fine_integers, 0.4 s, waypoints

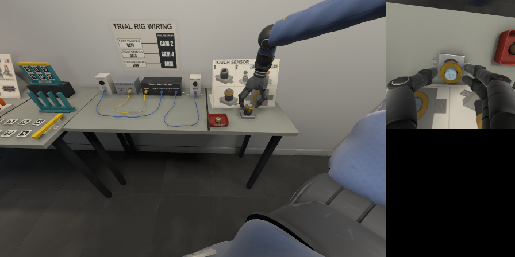R 635 -654 76, 0 1 -100, 43 90 1, 57, tips 0 -41 177, 15 39 178, -15 39 178. Base. Camera 129 -44 548, 67 -31 -68, -43 -90 0
63528,-65414,7638,-6840,-30626,-104,5712,0,-4068,17662,1517,3908,17833,-1517,3881,17812,0,0,0

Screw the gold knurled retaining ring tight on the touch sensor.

63677,-65475,7504,4609,-31124,-45,5716,0,-4007,17664,1517,3930,17832,-1517,3930,17811,8,-5,-2
